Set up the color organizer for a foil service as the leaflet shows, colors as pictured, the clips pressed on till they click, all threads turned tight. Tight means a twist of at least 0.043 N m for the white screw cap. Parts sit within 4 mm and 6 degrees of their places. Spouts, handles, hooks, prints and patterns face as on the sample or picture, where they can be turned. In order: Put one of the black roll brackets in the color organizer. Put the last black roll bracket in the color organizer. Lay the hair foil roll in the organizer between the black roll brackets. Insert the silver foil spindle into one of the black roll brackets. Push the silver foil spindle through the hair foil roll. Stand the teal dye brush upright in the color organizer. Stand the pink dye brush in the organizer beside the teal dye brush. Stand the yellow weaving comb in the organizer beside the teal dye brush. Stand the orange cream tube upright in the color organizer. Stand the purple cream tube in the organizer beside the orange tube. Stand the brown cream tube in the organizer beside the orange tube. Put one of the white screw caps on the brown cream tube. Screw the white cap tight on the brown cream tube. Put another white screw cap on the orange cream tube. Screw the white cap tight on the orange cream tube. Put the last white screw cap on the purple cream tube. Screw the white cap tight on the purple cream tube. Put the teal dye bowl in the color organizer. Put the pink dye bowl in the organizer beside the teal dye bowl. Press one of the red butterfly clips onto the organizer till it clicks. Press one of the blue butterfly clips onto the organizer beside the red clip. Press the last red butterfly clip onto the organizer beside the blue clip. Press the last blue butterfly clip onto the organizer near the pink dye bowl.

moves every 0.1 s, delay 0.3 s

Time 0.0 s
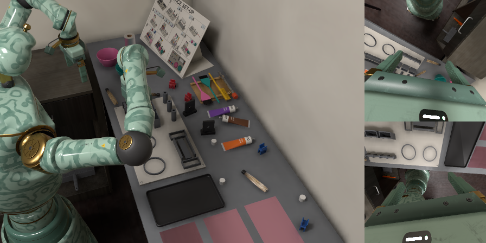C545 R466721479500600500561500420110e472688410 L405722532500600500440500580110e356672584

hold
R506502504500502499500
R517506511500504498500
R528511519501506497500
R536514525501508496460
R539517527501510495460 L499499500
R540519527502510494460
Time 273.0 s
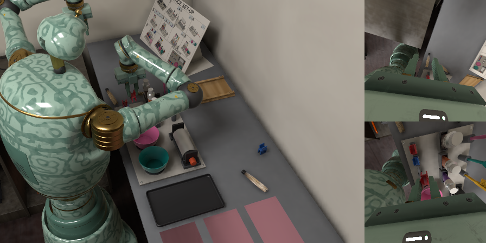C545 R452755538501600500593499537020e509722499 L395729605500600499591500541036e326695604

Re499507498
hold
hold
R500501500497500498500
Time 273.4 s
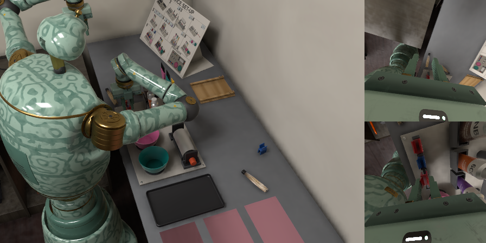C545 R448770535500600500594500534020e507736499 L395729605500600499591500541036e326695604

R500502500495501497500
R499504499496501498500
R499507499
R500511499
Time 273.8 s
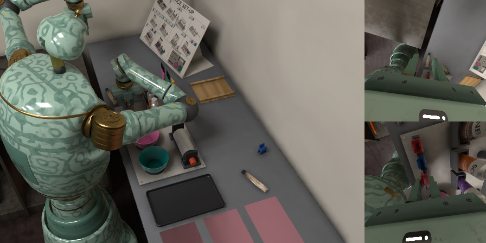C545 R448770535501600498594500534020e507736499 L395729605500600500591500541036e326695604

R500513500
R500513499
R500512499
R500512499
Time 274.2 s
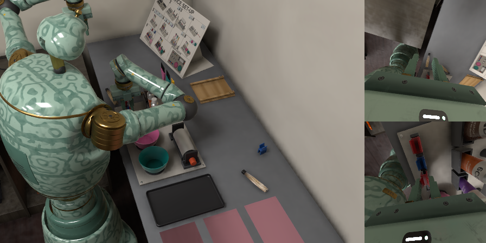C545 R448773535502600495594499533020e506736500 L395729605500600500591500541036e326695604

R500511499
R500511499
hold
hold
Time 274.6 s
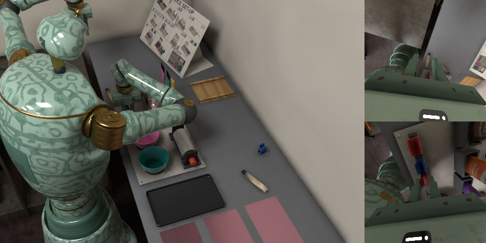C545 R448778536503600495594499533020e505739499 L395729605500600500591500541036e326695604

hold
R499504500
R499499500
R499498500
hold
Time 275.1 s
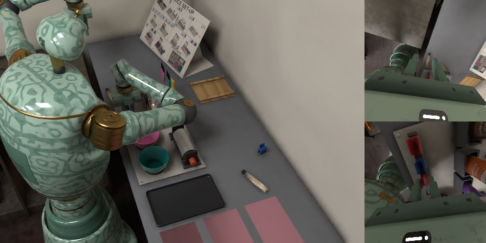C545 R448778535503600496594499533020e506739499 L395729605500600500591500541036e326695604

hold
hold
R499498500499500500516
hold
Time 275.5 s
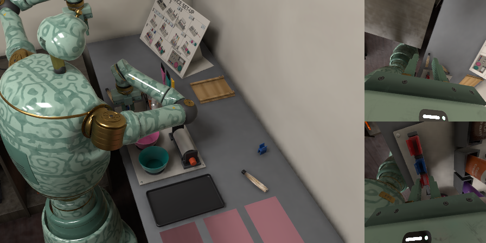C545 R448778535503600495594499533020e505739499 L395729605500600500591500541036e326695604

hold
R500499500500500500500
hold
hold
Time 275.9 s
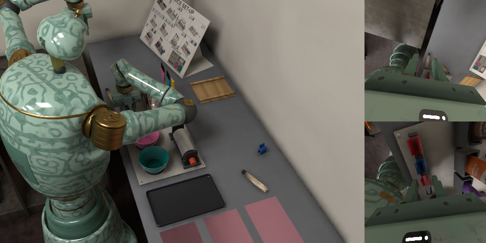C545 R447777536503600495594499533036e505739499 L395729605500600500591500541036e326695604

hold
R500494499
R500487499
R500478499
R501472499
R506466498500502500500
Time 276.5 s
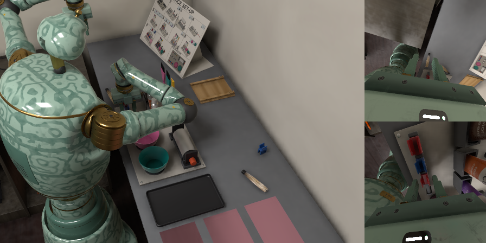C545 R448777536503600495594499533036e505738499 L395729605500600499591500541036e326695604

R513462496500504500500
R521459493500506500500
R528459491500508500500
R538469489500512500500
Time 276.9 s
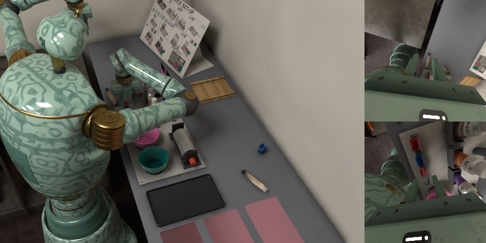C545 R449764535502600495595499531036e507731501 L395729605500600499591500541036e326695604

R546483486501514499500
R552493484501515499500
R553497484500516499506
R553501484500516499500
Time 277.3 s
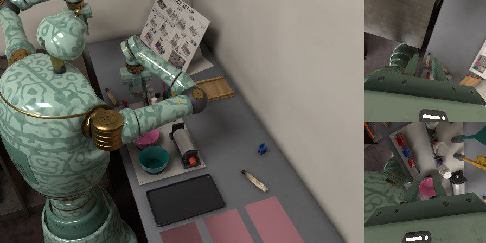C545 R462749531501600495598500518036e514720493 L394729605500600499591500541036e326695604

R552503485501516499500
R553508484501516499500
R552511484500516500500
R552513484500515499500
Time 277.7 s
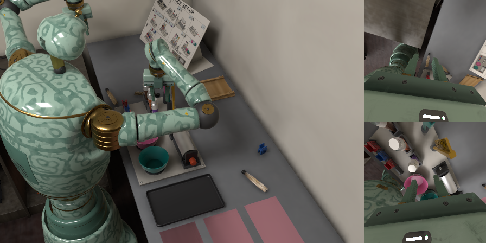C545 R484748525501600496600499496042e522718473 L395729605500600499591500541036e326695604

R551513485500515499500
R552513485501515499500
R551513485501515499500
R551514485501516499500
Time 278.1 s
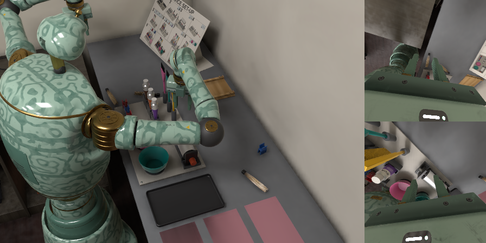C545 R506753519500600497596499474042e524720455 L395729605500600499591500541036e326695604

R552514485500516499500
R552513485500515499500
R552513485501515499500
R552514485501516499500
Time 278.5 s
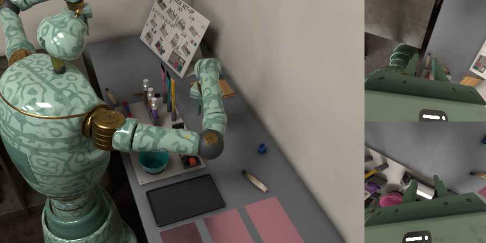C545 R527758513499600498588500453042e524722444 L395729605500600499591500541036e326695604

R551514486501516499500
R551515486500515499500
R550516486500515499500
R550516486500515499500
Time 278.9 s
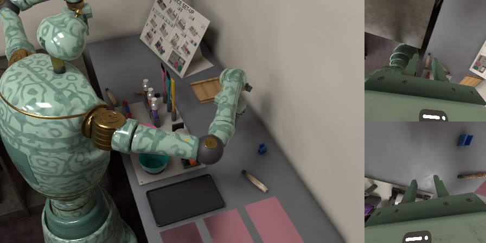C545 R549764506499600499575500434042e523724440 L395729605500600500591500541036e326695604

R550516486501514499500
R542514489501512499500
R534512492500510499500
R519507496500506499500
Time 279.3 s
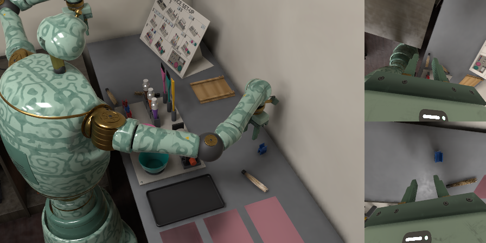C545 R569770501498600500560501420042e524725444 L395729605500600500591500541036e326695604

hold
hold
R500499501
hold
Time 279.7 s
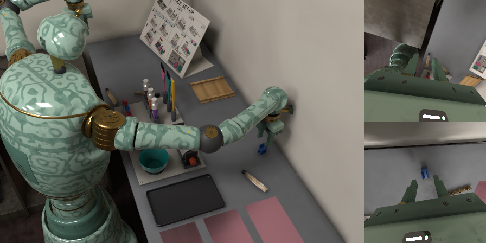C545 R581775497498600501550502413042e524725453 L395729605500600500591500541036e326695604

hold
hold
hold
R499500500
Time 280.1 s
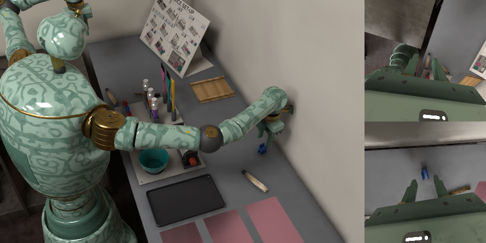C545 R581775498499600501550501413042e524725453 L395729605500600499591500541036e326695604

R499500501
hold
R499499500
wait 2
R500510498
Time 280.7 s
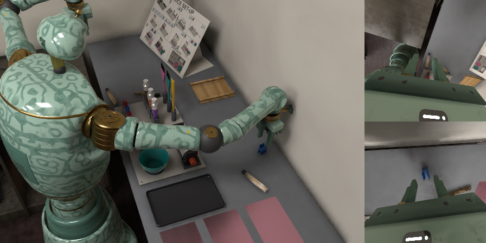C545 R581775498499600501550501413042e524726453 L395729605500600499591500541036e326695604

R501519498500499500500
R501524498
R500520500
R500512500
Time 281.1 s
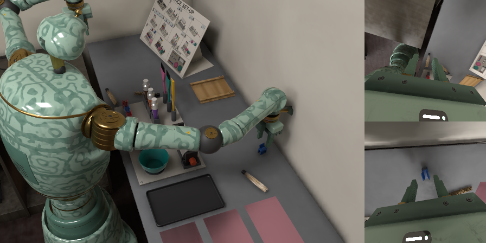C545 R581777497499600501550501413042e524726453 L395729605500600500591500541036e326695604

R500504499
hold
hold
hold
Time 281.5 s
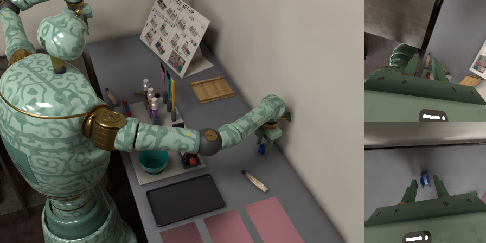C545 R581784498498600501550501414042e523730454 L395729605500600499591500541036e326695604

R499499500500500500460
R499499500500500500460
R500499500500500500476
hold
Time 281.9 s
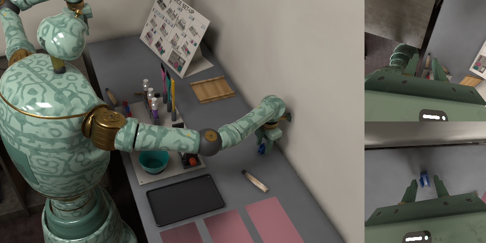C545 R581784497499600501550501414040e523730454 L395729605500600499591500541036e326695604

hold
hold
R498491500
R495481501500499500500
R482476503500495500500
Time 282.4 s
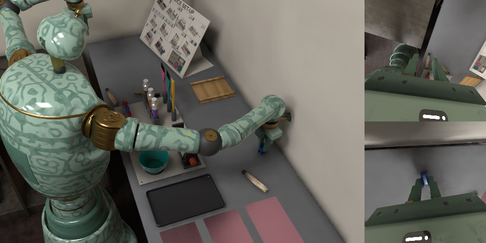C545 R581784497499600501550501414020e523730454 L395729605500600499591500541036e326695604

R467477507500490500500
R455479509500486500500
R449481511500485501500
R447483511500484502500
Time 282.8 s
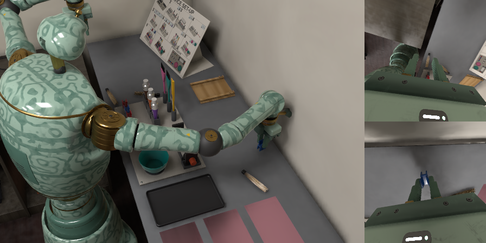C545 R578778498499600501553501415020e524728450 L395729605500600499591500541036e326695604

R447483512500484502500
R447483512500484501500
R446483512500484501500
R447483511500484501500
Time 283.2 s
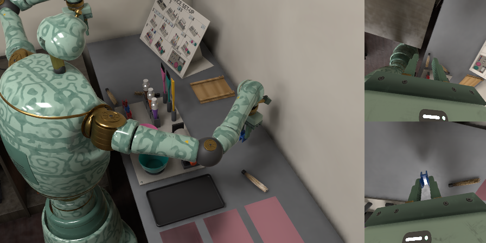C545 R559770502500600501569501428020e523726440 L395729605500600499591500541036e326695604

R447482512500484501500
R447482512500484501500
R447482512499484501500
R447482513500484501500
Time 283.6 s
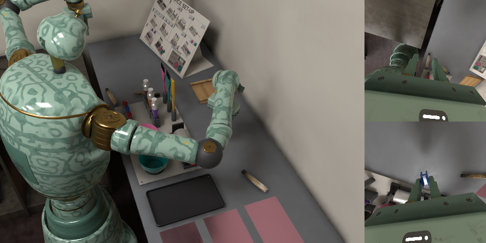C545 R538763507500600500584500445020e523724437 L395729605500600499591500541036e326695604

R447483513500484501500
R447482512500484501500
R447482512500484501500
R447482512500484501500
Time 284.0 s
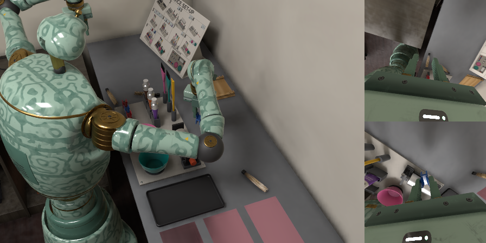C545 R516756512500600500594500465020e524722442 L395729605500600500591500541036e326695604

R446482512500484501500
R447482513500484501500
R446485513500483501500
R446494513500483501500
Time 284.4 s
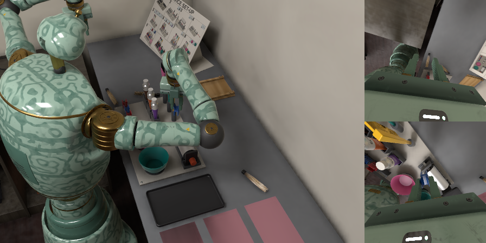C545 R495749516500600500599500487020e525720455 L395729605500600500591500541036e326695604

R448505512500485501500
R454521510500487501500
R460535509500488501500e482531535
R465543508500489501500e482538527
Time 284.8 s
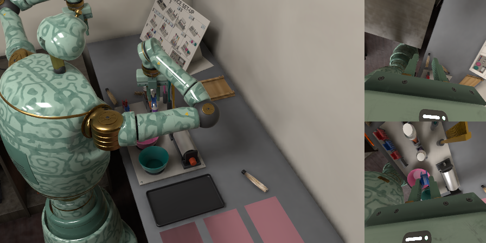C545 R473743521500600500599500511020e521717475 L395729605500600500591500541036e326695604

R469545507501490501500e482538520
R480541504501494500500e488533509
R490535501e493527500
R497521500500499500500
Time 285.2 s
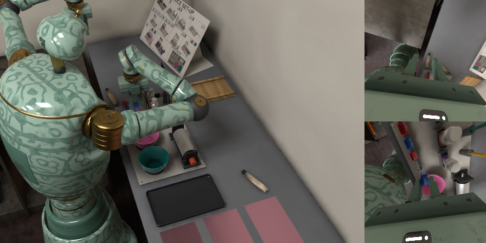C545 R456756525500600499596500528020e514727490 L395729605500600500591500541036e326695604

hold
hold
hold
hold
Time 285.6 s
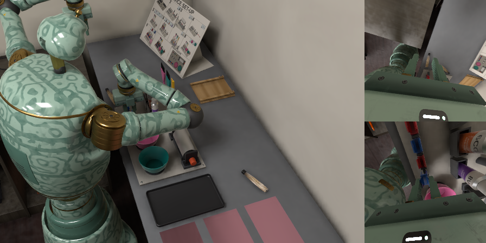C545 R451770526500600499594500533020e511738492 L395729605500600500591500541036e326695604

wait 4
R500501499
R500502499499500501500
R500505499
R500508499500500500500
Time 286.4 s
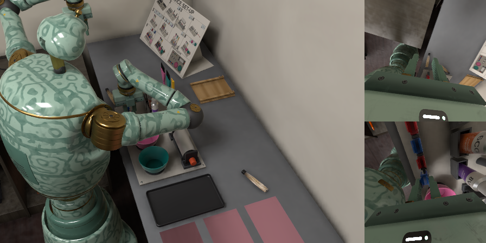C545 R451770526500600499594500533020e511738492 L395729605500600499591500541036e326695604

R500511500
R500512500
R500513499
R500513499
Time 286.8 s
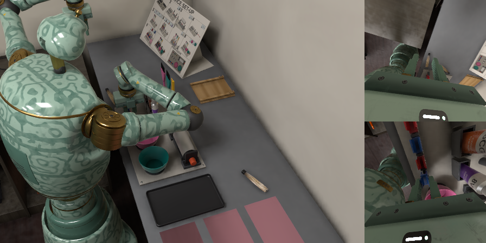C545 R451773526500600499594501533020e511740491 L395729605500600499591500541036e326695604

R500512500
R500511500
R500511499
hold
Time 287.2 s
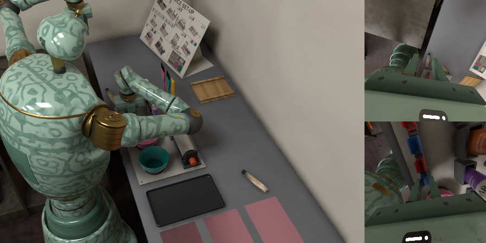C545 R451778526500600499594500533020e510743489 L395729605500600500591500541036e326695604

hold
hold
R500505499
R500500499
R500498499
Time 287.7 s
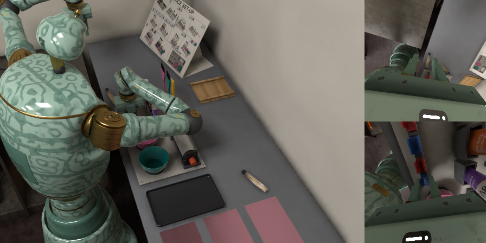C545 R451778526500600500594500533020e510743489 L394729605500600500591500541036e326695604

hold
hold
hold
R500498499499500500516
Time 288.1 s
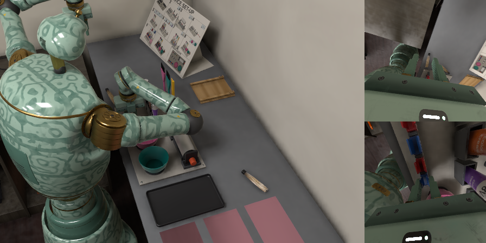C545 R451778526500600499594500533020e510743489 L395729605500600499591500541036e326695604

hold
hold
hold
R500500500
hold
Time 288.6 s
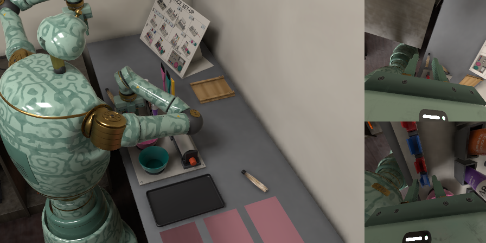C545 R451778526500600499594501533036e510743489 L395729605500600500591500541036e326695604

hold
R500487500
R499474500500500500524
R499464500
R500460497
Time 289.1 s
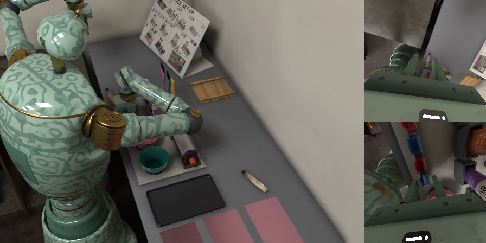C545 R451777526500600498594501533036e510743489 L395729605500600499591500541036e326695604

R504457488
R508457478
R511460469
R512463465
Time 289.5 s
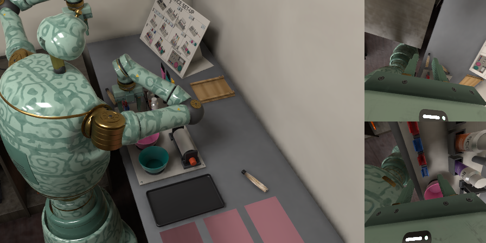C545 R451762525500600499594501533060e511734493 L395729605500600499591500541036e326695604

R513464463
R513464463
R513464462
R512467465
